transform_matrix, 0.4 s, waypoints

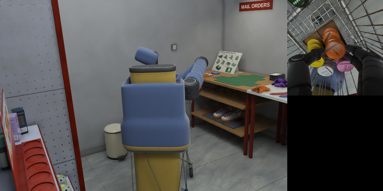R 698 0 542, 0 10 -99, 19 -98 -10, 61, tips 0 -43 177, 15 41 178, -15 41 178. Base. Camera -1761 -197 1589, 95 15 -28, 14 -99 -6
matrix: 0.983 0.185 -0.001 0.698 0.185 -0.977 0.103 0.000 0.018 -0.101 -0.995 0.542; gripper: 0.061; thumb: 0.000 -0.043 0.177; index: 0.015 0.041 0.178; middle: -0.015 0.041 0.178
base: 0.000 0.000 0.000

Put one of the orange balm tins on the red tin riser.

matrix: 0.983 0.185 -0.001 0.697 0.185 -0.977 0.103 -0.001 0.018 -0.101 -0.995 0.557; gripper: 0.045; thumb: 0.000 -0.030 0.174; index: 0.015 0.032 0.176; middle: -0.015 0.032 0.177
